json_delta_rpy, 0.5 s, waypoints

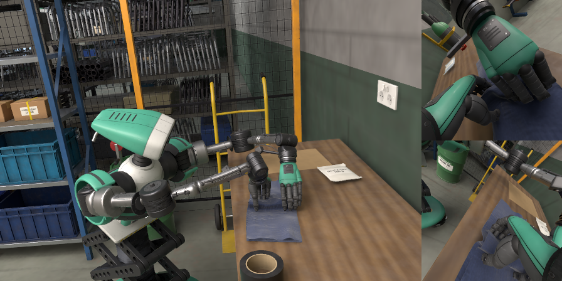R 558 151 16, 0 0 -100, -52 85 0, 49, tips 15 15 125, 21 79 125, 5 79 125, -13 79 122, -27 82 109. L 644 212 16, 1 -1 -100, -52 85 -1, 49, tips 14 -23 124, 21 -86 126, 4 -88 125, -12 -90 122, -28 -92 108. Camera 1200 -800 642, -62 72 -31, 77 63 -10

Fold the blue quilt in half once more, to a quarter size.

{"right": {"position": {"x": 3.6, "y": -1.2, "z": -8.4}, "rotation": {"roll": -0.1, "pitch": 0.4, "yaw": 0.0}, "grip": 0.29, "thumb": {"thumb_x": 1.6, "thumb_y": 20.2, "thumb_z": -4.0}, "index": {"index_x": -0.8, "index_y": -10.4, "index_z": -1.0}, "middle": {"middle_x": -0.3, "middle_y": -5.1, "middle_z": -0.8}, "ring": {"ring_x": 0.0, "ring_y": -6.0, "ring_z": 0.0}, "little": {"little_x": 0.0, "little_y": -6.0, "little_z": 0.0}}, "left": {"position": {"x": 1.5, "y": 0.5, "z": -11.0}, "rotation": {"roll": -0.4, "pitch": 0.6, "yaw": 0.0}, "grip": 0.45, "thumb": {"thumb_x": 0.7, "thumb_y": 5.3, "thumb_z": -0.2}, "index": {"index_x": -0.5, "index_y": 8.0, "index_z": -1.2}, "middle": {"middle_x": -0.1, "middle_y": 9.2, "middle_z": 0.5}, "ring": {"ring_x": 0.0, "ring_y": 11.6, "ring_z": 0.0}, "little": {"little_x": 0.0, "little_y": 9.9, "little_z": 0.6}}}
